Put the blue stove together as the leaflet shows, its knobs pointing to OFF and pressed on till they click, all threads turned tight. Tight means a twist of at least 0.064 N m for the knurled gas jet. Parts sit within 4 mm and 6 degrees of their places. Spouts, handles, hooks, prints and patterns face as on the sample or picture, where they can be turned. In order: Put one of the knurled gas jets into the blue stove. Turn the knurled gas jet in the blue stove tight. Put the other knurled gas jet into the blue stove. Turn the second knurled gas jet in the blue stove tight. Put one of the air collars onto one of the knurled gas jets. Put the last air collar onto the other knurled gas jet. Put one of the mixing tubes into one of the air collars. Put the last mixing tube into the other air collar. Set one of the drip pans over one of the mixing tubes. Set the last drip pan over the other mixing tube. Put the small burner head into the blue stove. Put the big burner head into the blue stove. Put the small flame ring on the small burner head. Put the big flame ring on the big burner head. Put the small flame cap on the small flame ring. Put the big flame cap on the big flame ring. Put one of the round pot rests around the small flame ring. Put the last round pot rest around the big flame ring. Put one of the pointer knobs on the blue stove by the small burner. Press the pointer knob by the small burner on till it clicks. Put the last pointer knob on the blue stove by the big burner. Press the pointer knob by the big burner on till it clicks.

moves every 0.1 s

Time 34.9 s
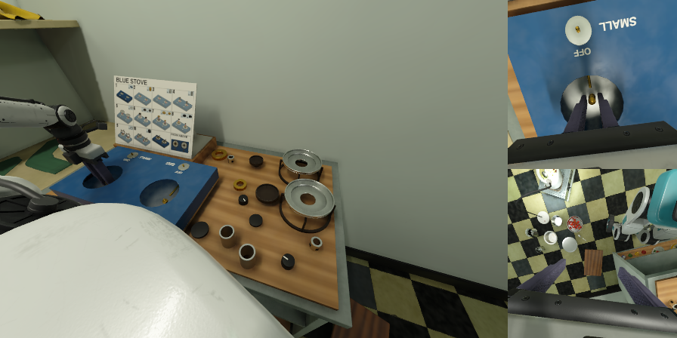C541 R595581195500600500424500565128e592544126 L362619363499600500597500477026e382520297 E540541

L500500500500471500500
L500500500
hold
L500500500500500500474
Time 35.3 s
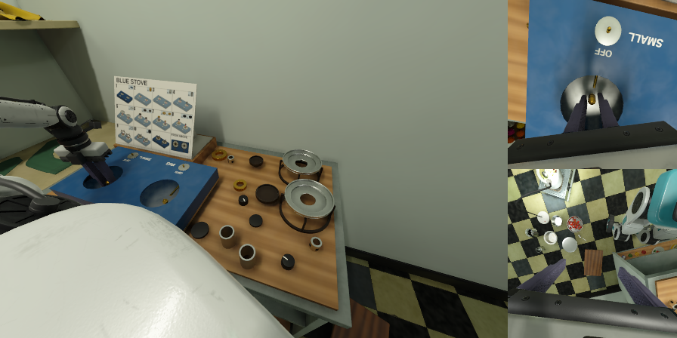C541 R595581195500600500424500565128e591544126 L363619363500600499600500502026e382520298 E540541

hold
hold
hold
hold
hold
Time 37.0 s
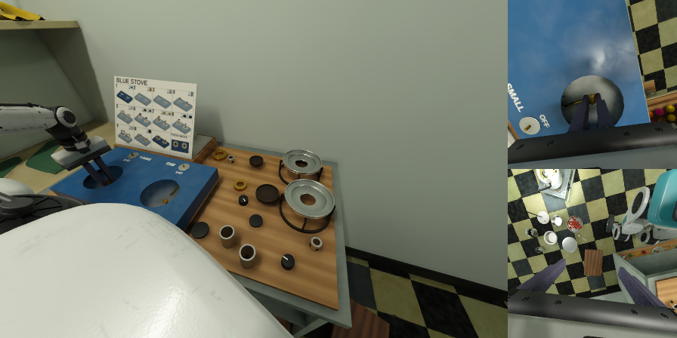C541 R595581195500600500424500565128e592544126 L362619363500600501444501417017e380525294 E540541

L501500500500551500500
L501500500500551500500
L501500500499551500500
L501500500499551500500
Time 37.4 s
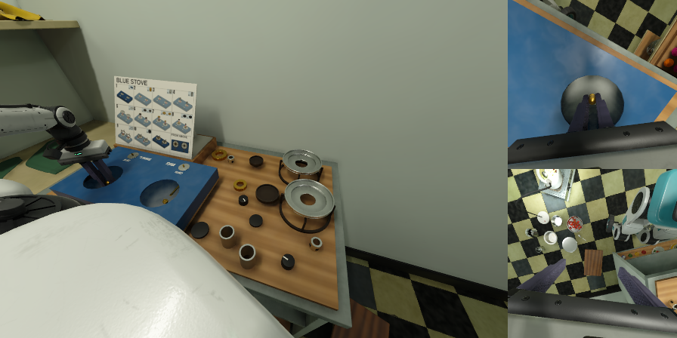C541 R595581195500600500424500565128e592544126 L362619363500600501402500480017e379527293 E540541

L501500500500551500500
L501500500500552500500
L501500500500552500500
L501500500500551500500
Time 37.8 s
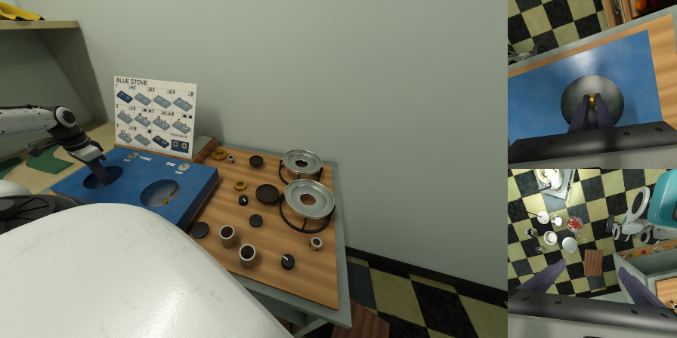C541 R595581195500600500424500565128e592544126 L362619363501600500412500547017e379529293 E540541

L501500500500550500500
L501500500500551500500
L501500500500551500500
L501500500500551500500
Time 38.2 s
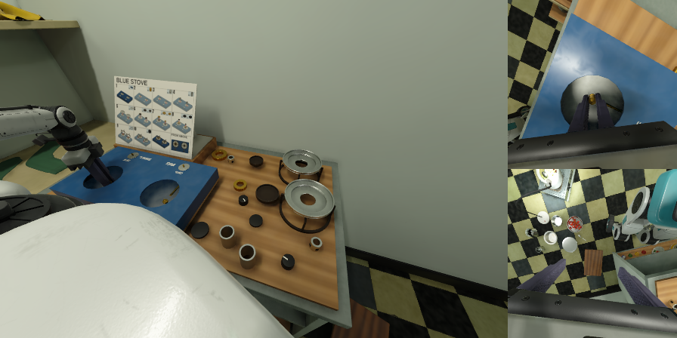C541 R595581195500600500424500565128e592544126 L362619363500600500471500596017e378530292 E540541

L501500500500551500500
L501500500500551500500e499505499
L501500500500550500500
L501500500500550500500
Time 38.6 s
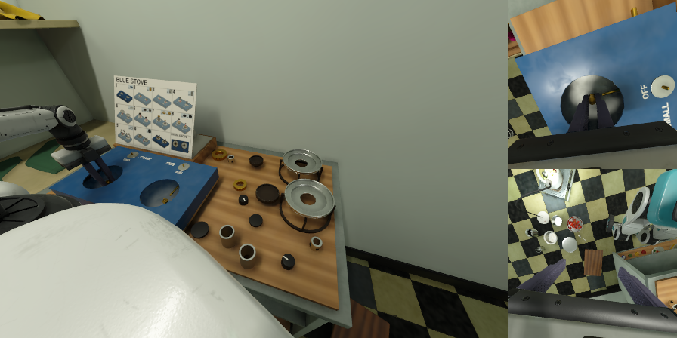C541 R595580195500600500424500565128e592544126 L362619363500600500555500584017e378532292 E540541

L501500500500551500500
L501500500500548500510
L501500500500529500500
L501500500500509500500
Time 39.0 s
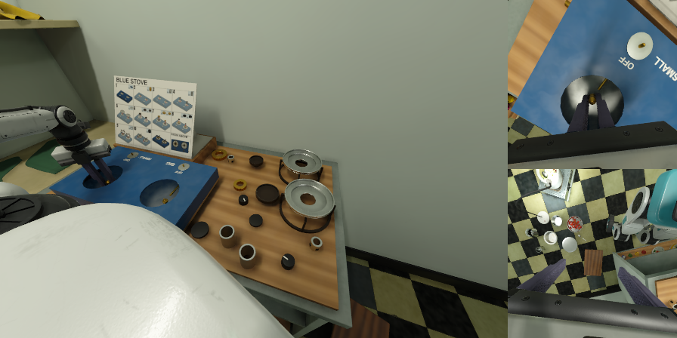C541 R595580195500600500424500565128e592544126 L362619363500600500590500543018e378532292 E540541

hold
L500500500500496500500
L499500499500478500500
L500500500500459500500
